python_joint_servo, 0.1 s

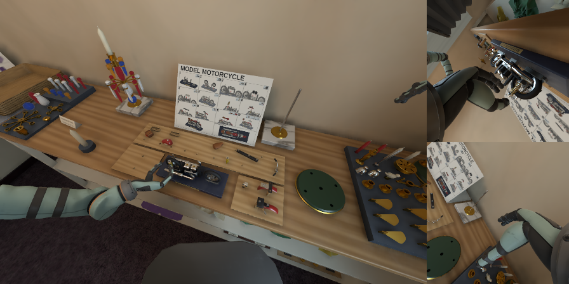R joints -18 90 56 114 123 -101 52, 376 -456 1149, 0 0 -100, 100 0 0, 81, tips 13 -10 103, 18 89 104, 3 90 105. L joints 59 74 -105 119 -91 -49 80, 417 157 884, 93 -36 -2, 36 93 9, 22, tips 13 -22 104, 20 -57 105, 5 -57 105. Torso joints 245. Base. Head -2 44. Camera 137 -3 1364, 63 -2 -78, -3 -100 0
right.servo_j([-0.313, 1.574, 0.979, 1.988, 2.152, -1.759, 0.905])
right.gripper.move(0.081)
right.move_thumb(0.013, -0.010, 0.103)
right.move_index(0.018, 0.089, 0.104)
right.move_middle(0.003, 0.090, 0.105)
left.servo_j([1.027, 1.296, -1.824, 2.083, -1.589, -0.851, 1.404])
left.gripper.move(0.022)
left.move_thumb(0.013, -0.022, 0.104)
left.move_index(0.020, -0.057, 0.105)
left.move_middle(0.005, -0.057, 0.105)
torso.move(0.245)
base.move(0.000, 0.000, 0.000)
head.move(-0.034, 0.769)

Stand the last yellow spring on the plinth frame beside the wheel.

left.servo_j([1.026, 1.297, -1.824, 2.085, -1.591, -0.852, 1.404])
left.gripper.move(0.023)
head.move(-0.033, 0.769)
